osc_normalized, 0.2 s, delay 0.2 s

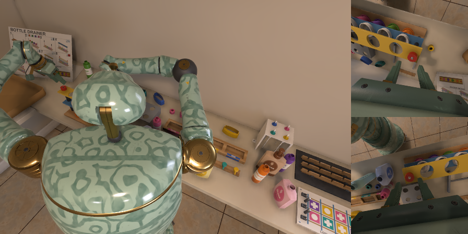R 414 69 235, 0 0 -100, 47 88 0, 43. L 585 388 231, 22 -30 -93, 48 86 -17, 44. Base. Camera -258 -113 902, 67 -9 -74, -5 -100 8

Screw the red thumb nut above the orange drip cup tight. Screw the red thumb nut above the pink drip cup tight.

[0.000, 0.000, 0.000, 0.000, 0.000, 0.000, 0.21, 0.002, -0.002, 0.014, 0.138, 0.138, 0.182, 0.21, 0.000, 0.000, 0.000]
